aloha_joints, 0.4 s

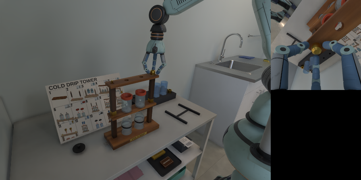R joints -27 16 98 0 60 11, 429 221 346, 0 4 -100, 96 27 1, 37, tips 0 -26 146, 23 14 147, -23 14 146. Torso joints 308. Base. Camera -106 705 568, 74 -52 -42, -57 -82 3
[-0.464, 0.285, 1.711, -0.008, 1.048, 0.194, 0.26, 0.000, -0.026, 0.146, 0.023, 0.014, 0.147, -0.023, 0.014, 0.146, 0.308, 0.000, 0.000, 0.000]

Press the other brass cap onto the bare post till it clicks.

[-0.449, 0.281, 1.599, 0.009, 1.161, 0.100, 0.43, 0.000, -0.044, 0.146, 0.038, 0.022, 0.147, -0.038, 0.022, 0.146, 0.308, 0.000, 0.000, 0.000]
